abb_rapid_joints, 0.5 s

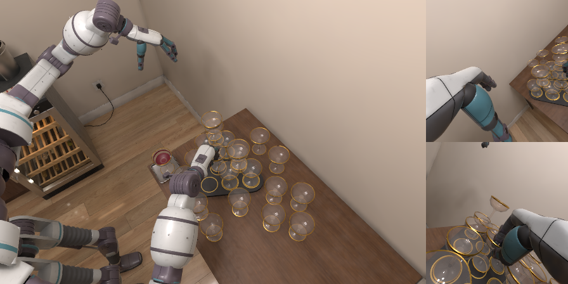R joints 65 32 -59 109 -147 43 -157, 714 93 129, 31 32 -90, 62 65 44, 0, tips 20 44 152, 30 63 154, 6 64 154. L joints 62 71 -13 118 70 -91 31, 620 445 405, 0 0 -100, -100 0 0, 119, tips 21 13 152, 30 -130 154, 6 -130 154. Torso joints 495. Camera 644 -530 1123, 8 58 -81, 95 -29 -11
T_ROB_R: MoveAbsJ [65.1,31.9,-59.5,108.8,-147.1,42.7,-156.7], vmax, fine, tool0;
T_ROB_R: g_MoveTo 0.0;
T_ROB_R: Set_thumb [19.6,43.6,152.5];
T_ROB_R: Set_index [29.5,63.3,154.0];
T_ROB_R: Set_middle [6.2,64.3,154.4];
T_ROB_L: MoveAbsJ [61.7,71.4,-12.9,118.1,69.5,-91.2,30.6], vmax, fine, tool0;
T_ROB_L: g_MoveTo 119.0;
T_ROB_L: Set_thumb [21.4,13.5,151.9];
T_ROB_L: Set_index [29.9,-129.6,153.6];
T_ROB_L: Set_middle [5.8,-130.1,154.5];
Set_torso [495.0];

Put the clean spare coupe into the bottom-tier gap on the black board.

T_ROB_R: MoveAbsJ [63.8,32.5,-60.0,107.5,-146.6,38.8,-157.8], vmax, fine, tool0;
T_ROB_R: Set_thumb [23.1,69.3,143.1];
T_ROB_R: Set_index [28.9,46.6,146.1];
T_ROB_R: Set_middle [6.3,54.7,149.6];
T_ROB_L: MoveAbsJ [61.6,71.5,-12.8,118.1,69.6,-91.1,30.6], vmax, fine, tool0;
